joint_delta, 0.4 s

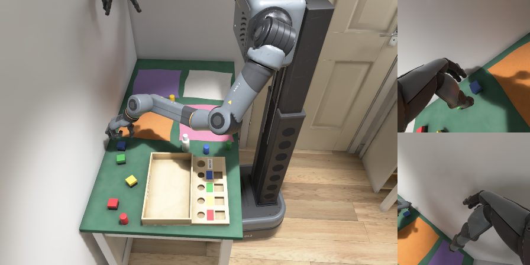R joints 62 67 -31 108 -114 91 -134, 553 -159 527, 0 0 -100, 100 0 0, 96, tips 17 -13 122, 29 106 123, 6 107 125, -18 107 121. L joints 25 22 -49 78 8 -51 47, 611 87 96, -1 0 -100, -99 15 1, 54, tips 17 -13 124, 27 -84 125, 6 -83 125, -13 -40 66. Torso joints 848. Base. Camera 378 1017 1051, -7 -69 -72, -100 10 0

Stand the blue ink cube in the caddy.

L508481493459488525504502t500503500i500501500m500500500r500500501 B500500500
